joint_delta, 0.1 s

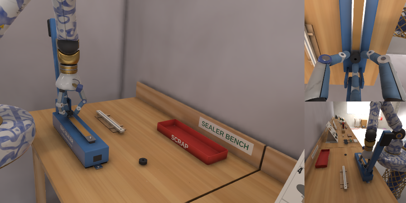R joints 30 35 58 132 -50 39 -88, 373 115 93, 0 0 -100, -89 45 0, 32, tips 0 -24 146, 21 12 146, -21 12 146. Torso joints 575. Base. Camera 57 -813 490, 57 75 -33, 81 -57 9

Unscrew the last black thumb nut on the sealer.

R455461439502563464720501t500500500i500500501m500500500 B500500500
